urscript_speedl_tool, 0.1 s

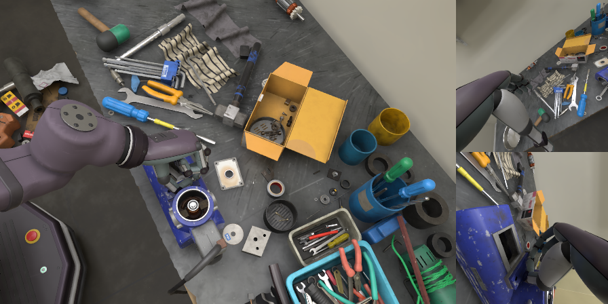R -20 586 201, 44 81 -39, 70 -3 72, 0, tips 17 32 121, 18 51 123, 7 37 66, -10 37 58, -23 36 52. L -286 357 488, 0 100 0, -87 0 -49, 114, tips 15 24 137, 21 -109 141, 4 -109 140, -13 -110 136, -28 -111 118. Camera 690, 6 91 41, 100 -7 0

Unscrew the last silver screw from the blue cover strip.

speedl(in_tool([0.000, 0.000, 0.000, 0.00, 0.00, 0.00]), a=5) # right
rq_move(250) # right
set_thumb([-0.009, -0.029, 0.001]) # right
set_index([-0.011, 0.028, 0.003]) # right
set_middle([0.000, 0.000, 0.000]) # right
set_ring([0.000, 0.000, 0.000]) # right
set_little([0.000, 0.000, 0.000]) # right
speedl(in_tool([0.000, 0.000, 0.000, 0.00, 0.00, 0.00]), a=5) # left
rq_move(0) # left
set_thumb([0.000, 0.000, 0.000]) # left
set_index([0.000, 0.000, 0.000]) # left
set_middle([0.000, 0.000, 0.000]) # left
set_ring([0.000, 0.000, 0.000]) # left
set_little([0.000, 0.000, 0.000]) # left
